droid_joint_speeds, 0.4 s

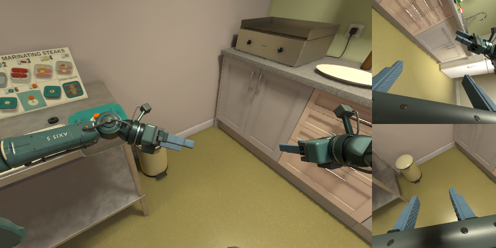R joints 82 64 -92 117 -124 39 38, 534 -195 970, 66 39 -64, 49 -87 -3, 55. L joints 51 63 -64 110 -54 36 -11, 459 119 966, 25 -89 -38, -52 -45 73, 110. Torso joints 386. Base. Head 14 38. Camera 113 21 1327, 77 19 -61, 25 -97 0

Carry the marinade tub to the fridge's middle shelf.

[0.00, 0.00, 0.00, 0.00, 0.00, 0.00, 0.00, 0.50, -0.79, 0.15, 0.42, 0.15, 0.62, -0.91, -0.35, 0.00, 0.000, 0.000, 0.000, 0.000, 0.00, 0.00]
